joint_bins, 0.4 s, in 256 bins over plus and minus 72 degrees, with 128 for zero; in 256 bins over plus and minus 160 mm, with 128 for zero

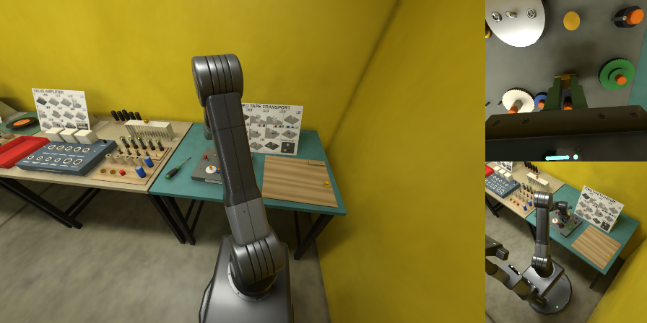R joints -28 44 89 0 48 31, 526 177 905, 0 0 -100, -5 -100 0, 13. Torso joints 481. Base. Head 8 43. Camera -87 13 1527, 72 10 -69, 14 -99 0

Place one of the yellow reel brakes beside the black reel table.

128 128 128 128 128 128 65 128 128 128 128 128 128
